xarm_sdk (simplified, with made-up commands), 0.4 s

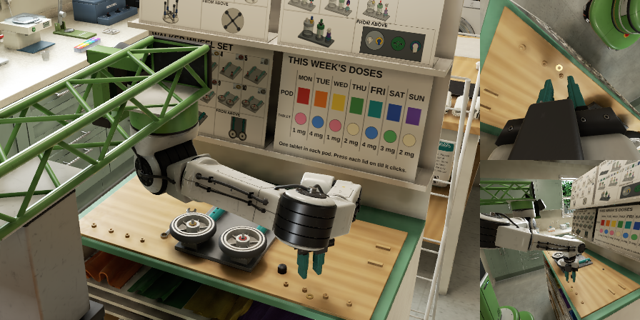R 515 -275 87, 0 0 -100, -77 64 0, 30. Base. Camera -693 -661 1059, 80 38 -47, 43 -90 1
arm.set_servo_cartesian([515.0, -275.5, 87.3, 179.9, 0.1, -129.8])
arm.set_gripper_position(273)
base.move(0.0, 0.0, 0.0)

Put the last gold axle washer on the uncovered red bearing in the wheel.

arm.set_servo_cartesian([515.1, -275.9, 57.5, 180.0, 0.1, -129.8])
base.move(0.1, 0.0, 0.0)
